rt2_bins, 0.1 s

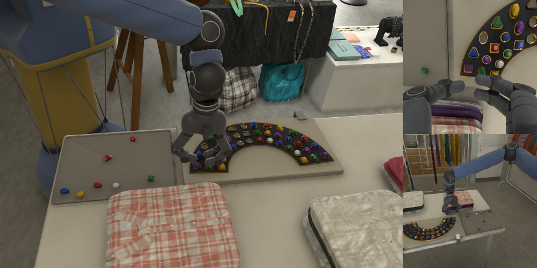R 887 -57 51, -2 -3 -100, 61 79 -3, 17, tips 0 -21 158, 15 19 160, -15 19 160. Base. Camera 1339 -530 725, -52 54 -66, 70 71 3

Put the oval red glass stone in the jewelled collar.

0 119 114 128 126 129 144 223 128 128 128 128 128 128 128 128 128 128 128 128
